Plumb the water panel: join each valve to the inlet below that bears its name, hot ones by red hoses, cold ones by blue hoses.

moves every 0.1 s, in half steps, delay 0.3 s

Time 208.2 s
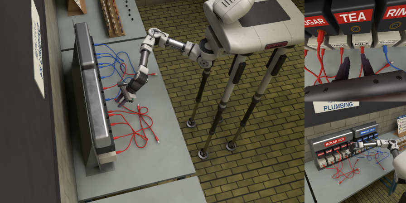C555 R462868496445578470452499588030e510828604

R559492468499460498500
R560498465500462500500
R560502465500462500500
R562506465500462500500
R561510463500460500500
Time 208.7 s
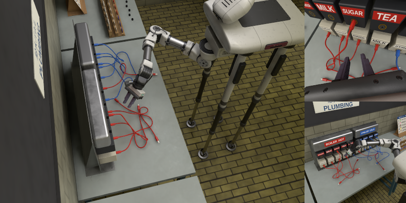C555 R476862489459578453425500566030e511829606

R561514463500460500500
R560518464499462498500
R558520464499462498500
R556522465500462500500
R555524467500462500500
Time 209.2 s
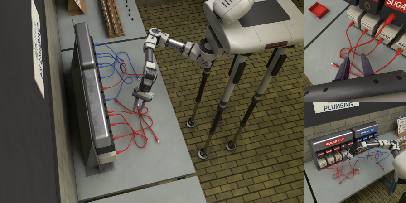C555 R492864480477577441407499536030e509834604

R551528470500462500500
R548532472500460500500
R544538473500460500500
R540542474500462500500
R535544478500462500500
